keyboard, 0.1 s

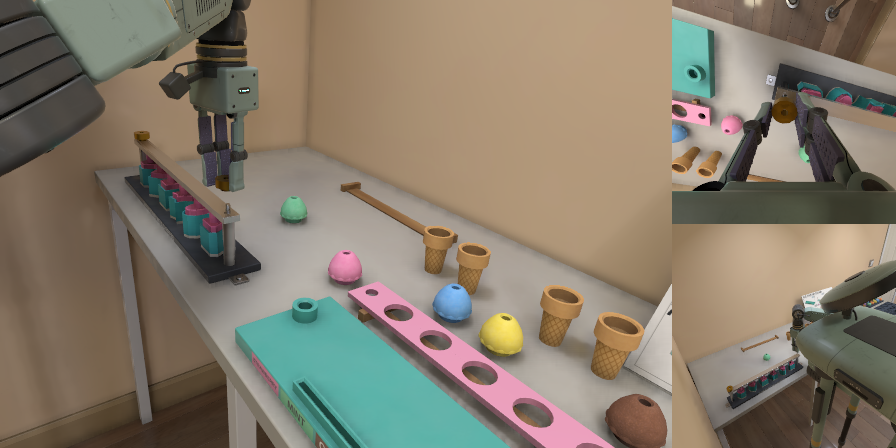R -142 213 630, 1 100 0, -77 1 64, 29. Base. Camera 370, 2 41 91, 100 -6 0

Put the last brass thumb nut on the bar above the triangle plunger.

> f2 x29
